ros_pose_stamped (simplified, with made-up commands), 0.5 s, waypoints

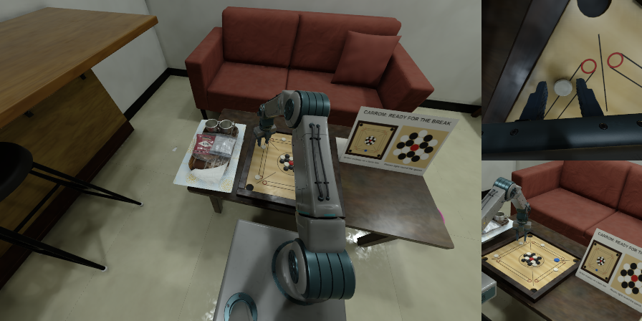R 653 189 527, -1 -1 -100, 59 -81 0, 38. Base. Camera -6 167 1265, 56 13 -82, 23 -97 0
pose: {position: {x: 0.6533, y: 0.1890, z: 0.5273}, orientation: {x: 0.950, y: 0.311, z: -0.005, w: 0.003}}
gripper: {position: 0.0380}
base: {forward: 0.0000, left: 0.0000, turn_left: 0.000}

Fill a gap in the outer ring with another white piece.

pose: {position: {x: 0.6534, y: 0.1891, z: 0.5102}, orientation: {x: 0.950, y: 0.312, z: -0.004, w: 0.002}}
base: {forward: 0.0001, left: 0.0000, turn_left: 0.000}
